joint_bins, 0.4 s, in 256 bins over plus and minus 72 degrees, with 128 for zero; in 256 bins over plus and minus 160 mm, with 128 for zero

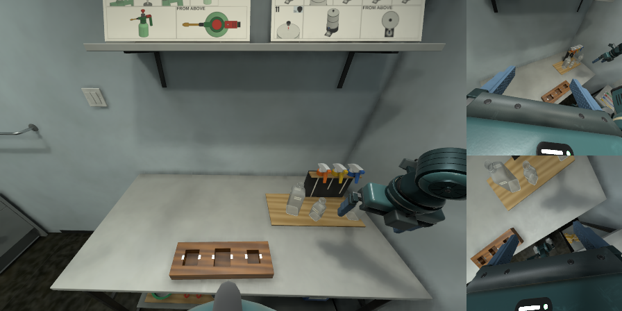R joints 55 90 -51 138 78 -87 71, 341 -349 324, 27 -10 -96, -39 -92 -1, 110. L joints 29 68 41 107 -66 101 -12, 342 399 620, 65 -63 -42, -70 -71 -2, 110. Torso joints 491. Base. Head -2 34. Camera 117 -2 677, 83 -2 -56, -3 -100 0

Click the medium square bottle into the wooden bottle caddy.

128 128 128 128 128 128 128 255 128 128 128 128 128 128 128 255 128 140 121 131 128 128
